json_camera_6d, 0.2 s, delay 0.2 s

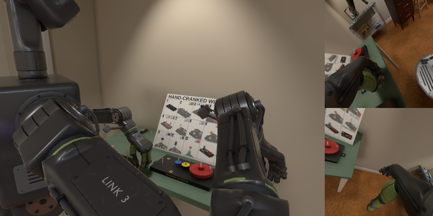R 217 178 498, 0 97 24, 84 -13 52, 96, tips 15 -12 123, 21 106 124, 4 106 125, -13 107 122, -28 104 102. L -88 236 834, 1 97 24, -83 -13 54, 8, tips 15 -33 124, 24 -57 126, 6 -55 125, -10 -40 58, -21 -40 53. Base. Camera 1264, -1 -97 -24
{"right": {"position": [0.217, 0.178, 0.498], "rotation": [-0.538, -0.203, 0.818, 0.843, -0.131, 0.522], "gripper": 0.096, "thumb": [0.015, -0.012, 0.123], "index": [0.021, 0.106, 0.124], "middle": [0.004, 0.106, 0.125], "ring": [-0.013, 0.107, 0.122], "little": [-0.028, 0.104, 0.102]}, "left": {"position": [-0.088, 0.236, 0.834], "rotation": [-0.557, 0.203, -0.806, -0.831, -0.127, 0.542], "gripper": 0.008, "thumb": [0.015, -0.033, 0.124], "index": [0.024, -0.057, 0.126], "middle": [0.006, -0.055, 0.125], "ring": [-0.010, -0.040, 0.058], "little": [-0.021, -0.040, 0.053]}, "base": [0.000, 0.000, 0.000]}

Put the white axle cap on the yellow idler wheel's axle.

{"right": {"position": [0.217, 0.178, 0.498], "rotation": [-0.538, -0.203, 0.818, 0.843, -0.131, 0.522], "gripper": 0.096, "thumb": [0.015, -0.012, 0.123], "index": [0.021, 0.106, 0.124], "middle": [0.004, 0.106, 0.125], "ring": [-0.013, 0.107, 0.122], "little": [-0.028, 0.104, 0.102]}, "left": {"position": [-0.063, 0.192, 0.814], "rotation": [-0.427, 0.222, -0.876, -0.904, -0.103, 0.415], "gripper": 0.000, "thumb": [0.015, -0.045, 0.121], "index": [0.022, -0.050, 0.123], "middle": [0.006, -0.049, 0.123], "ring": [-0.011, -0.042, 0.056], "little": [-0.021, -0.042, 0.051]}, "base": [0.000, 0.000, 0.000]}
